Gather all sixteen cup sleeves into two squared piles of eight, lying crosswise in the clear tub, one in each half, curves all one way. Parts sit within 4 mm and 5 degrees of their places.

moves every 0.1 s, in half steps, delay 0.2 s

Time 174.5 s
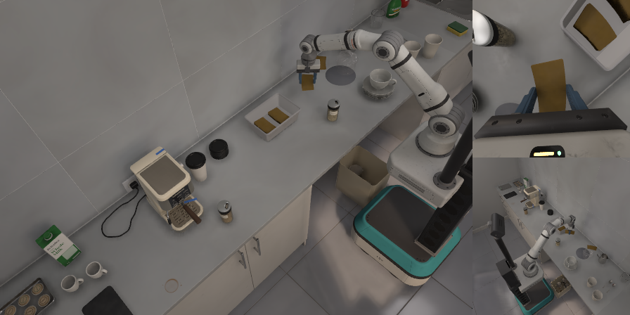C553 R548849619500600500400500495058e621762569

R396522427500432502500
R401538430500438502500
R411556435500446502500
R433580450498464502500
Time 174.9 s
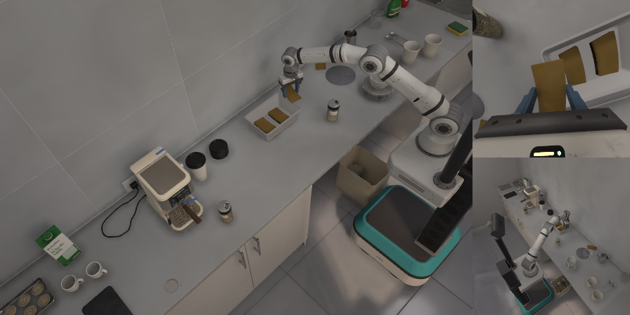C553 R526854604500600500414500449058e607775563

R460594467498480502500
R484584486
R496562496
R500538500
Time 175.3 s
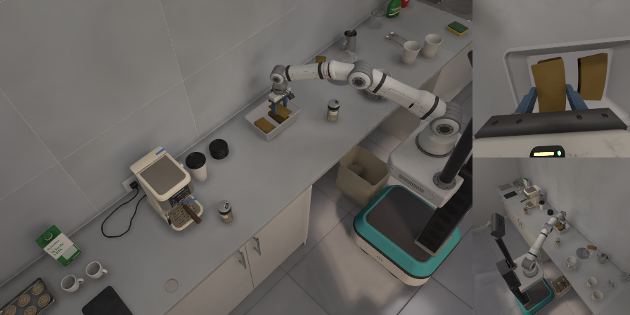C553 R516872596500600499425499434058e599789561

R502520502
R500508502
hold
hold
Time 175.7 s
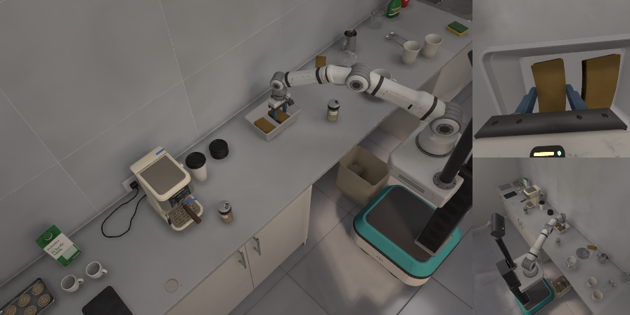C553 R516877596500600499425499434058e598791561

hold
R502498500502500500510
R500498500502500500507
hold
hold
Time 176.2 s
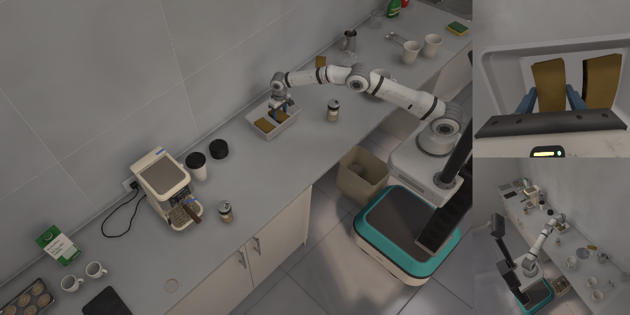C553 R516877596500600500425500434061e598791561

R502486500500500498506
R502462500
R502432502502502500500
R507408507502506500500
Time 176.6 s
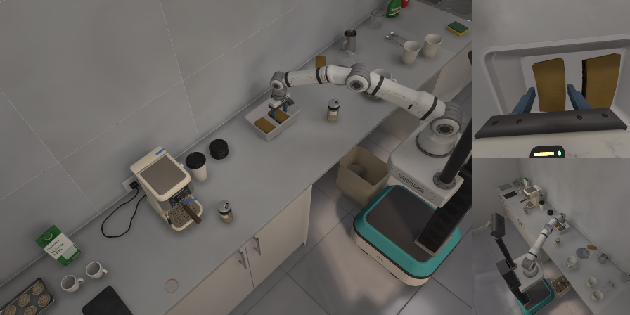C553 R516874596500600500425500434066e598790561

R520406520500516500500
R538424541500530500500
R557452563500546500500
R573478581498560498500
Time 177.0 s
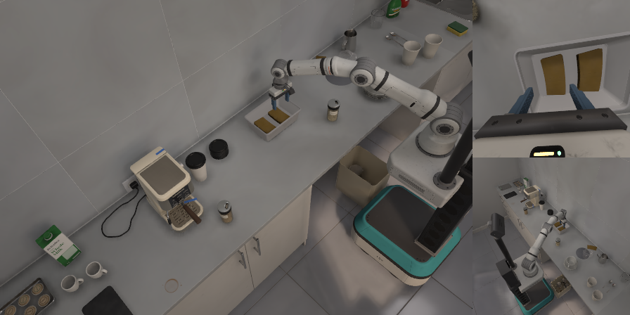C553 R520856600500600501417500444074e603780562

R580498588498570498536
R578514588500576500500
R575518581502578500500
R574520577500578498500
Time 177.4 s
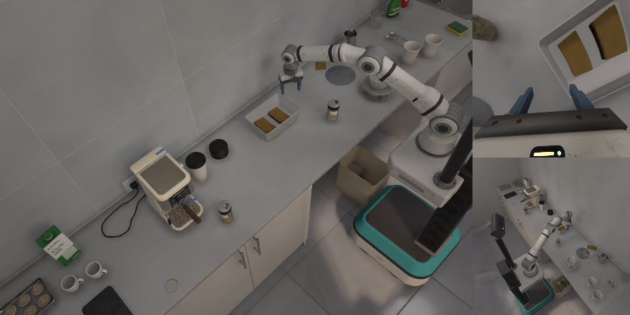C553 R536855618500600500401500489074e612774570

R570520577500578498500
R570520577500578500500
R570518577500578500500
R571518579500578498500
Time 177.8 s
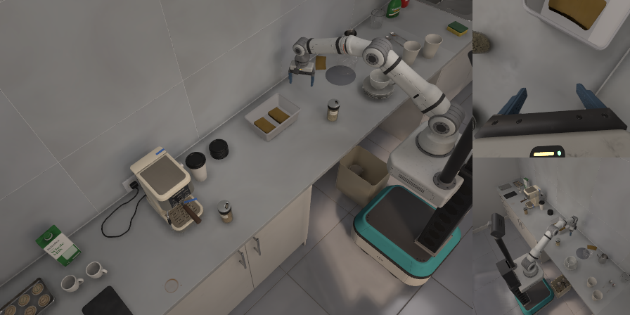C553 R551859635501600499411501545109e619773579

R573522581500578498500
R577522585502578500500
R581522586502572500500
R579522586500564498500
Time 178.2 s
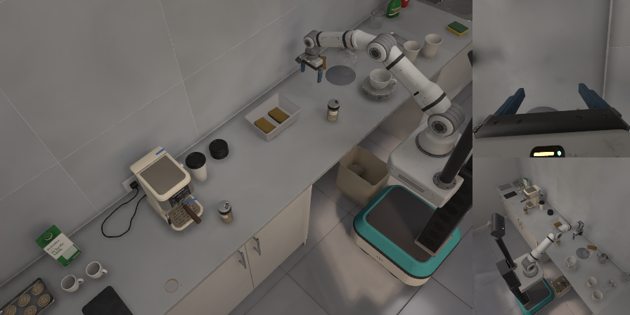C553 R566863652500600499450501587110e626775588

R566520574500550498500
R550514554500532500500
R532506534502518500500
R518504520502510500500
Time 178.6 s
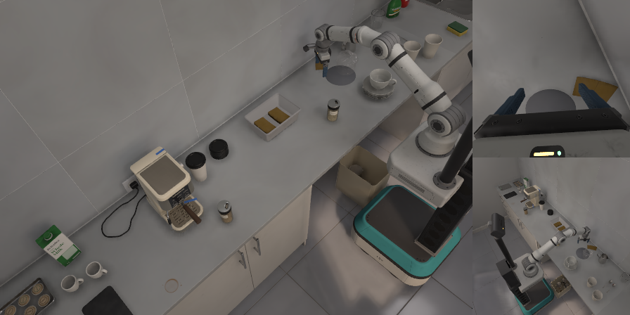C553 R580867668500600499485501599110e632781597

R509502509500504500500
R504500502
hold
hold
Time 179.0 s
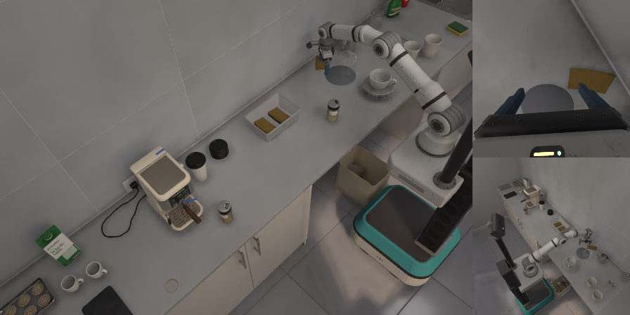C553 R582868671500600499490501599110e633782598

R502524500502500500500
R504546500
R504556500
R500550500
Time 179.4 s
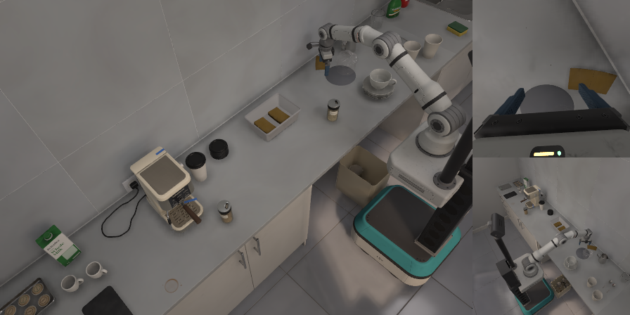C553 R583873671500600500490500599110e633783599

R500538498
R500526498
R502516500
R500510500
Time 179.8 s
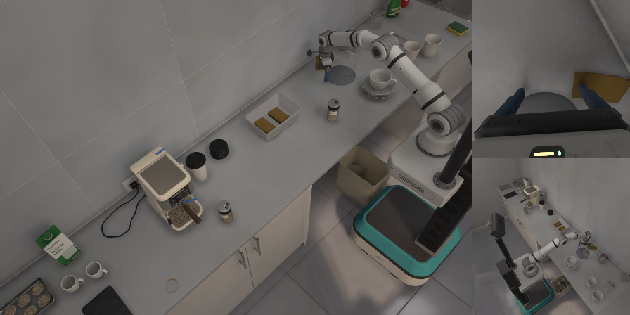C553 R583881671500600500490500599110e632787600

R497506494
R492504483
R481504470
R475504457
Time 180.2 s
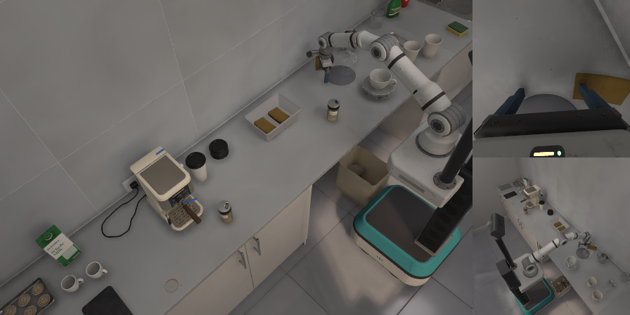C553 R582882670500600501490499599110e631786600

R468504446498500500500
R465504439
R461504435
R460504433
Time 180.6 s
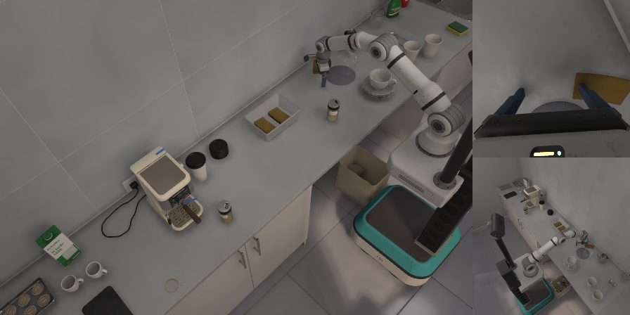C553 R576882660500600501490499600110e628782594

R460504433
R461502437
R466502444
R472504450
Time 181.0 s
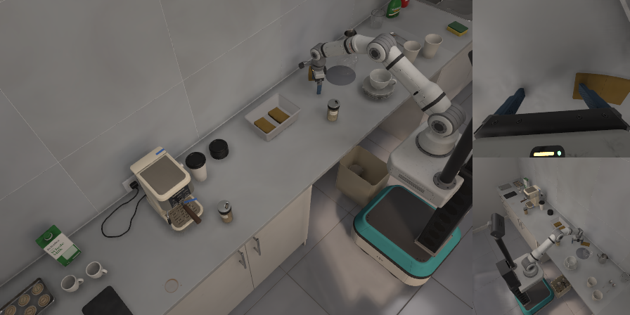C553 R568882647500600501490499600110e624777588

R480504463
R487502476
R493498487
R497488492
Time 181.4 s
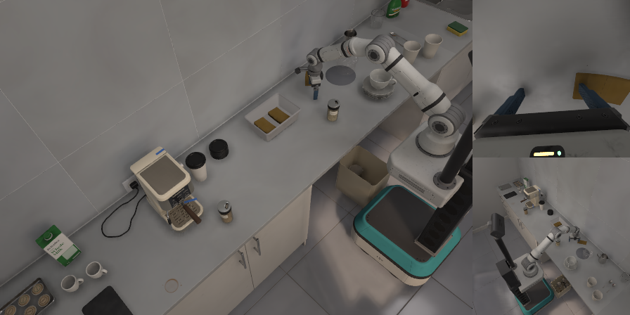C553 R564882640500600501490499600110e622775584

R498466498
R500444504500496500500
R500434518500478500500
R500436532500456500500
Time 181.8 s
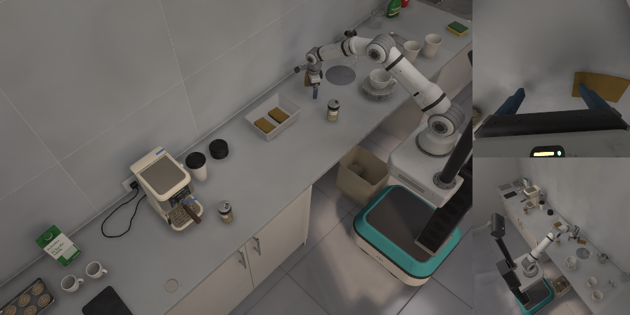C553 R563876639500600501489499599110e623772583

R499456542498436500500
R501476546500426500500
R500492548500422500500
R500498548500422500464
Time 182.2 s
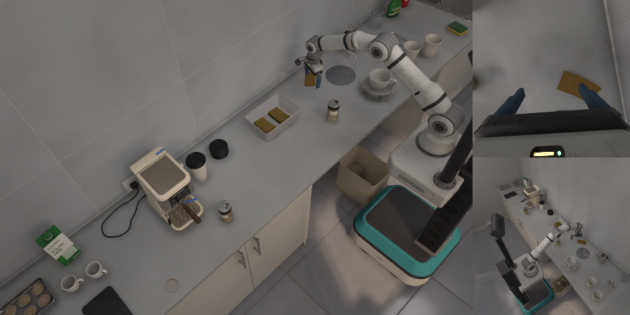C553 R563866647500600500449500586110e624774585

R500506548500420500500
R500510548500422500500
R499512546500430502500
R499512544502442502500
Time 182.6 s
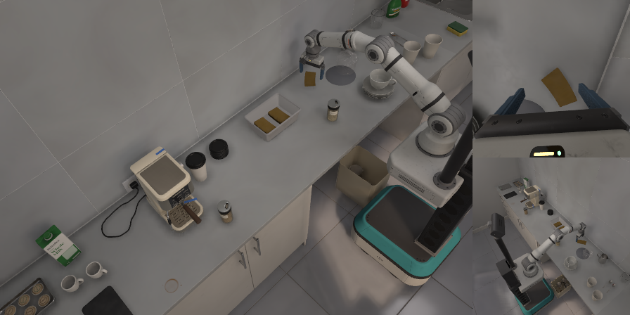C553 R563867657500600500411500545100e623783591

R500508532502462500500
R502504520500480500500
R501502508500492500500
hold
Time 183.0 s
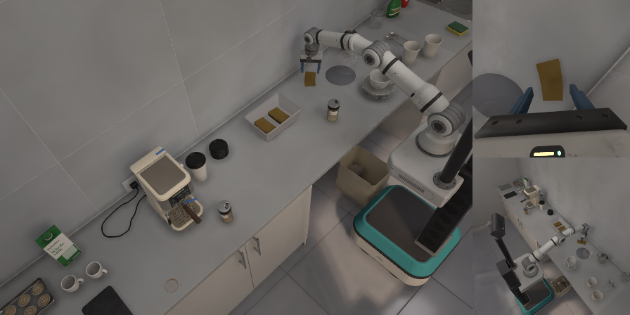C553 R563869664500600500401500516074e623792595

hold
hold
R500522502
R502544504500498500500
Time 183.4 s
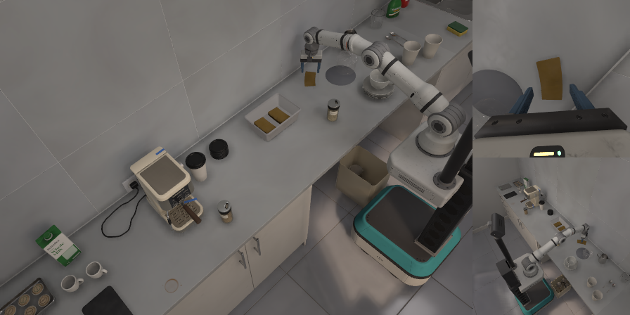C553 R563869665500600500401500515074e623792596

R502556504
R502548504
R502538502
R500526500500500500460
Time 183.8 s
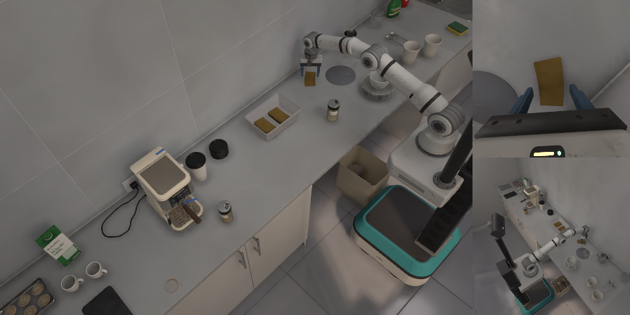C553 R563879666500600500401500514074e622797597

R500516498500500500460
R500508500500500500460
R502504500500500500460
R502504500500500500460
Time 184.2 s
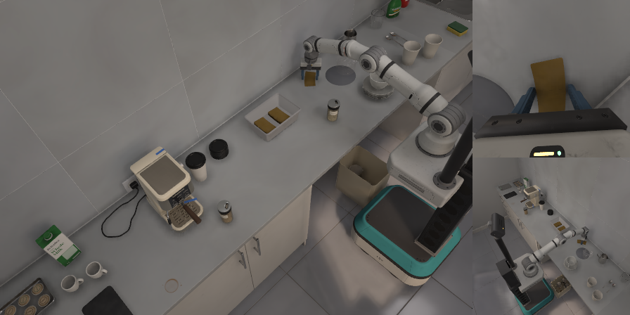C553 R563883666500600500401500514059e622799598

R502504500500500500490
R502504500500500500490
R502504500500500500490
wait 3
R500476498
R496446496
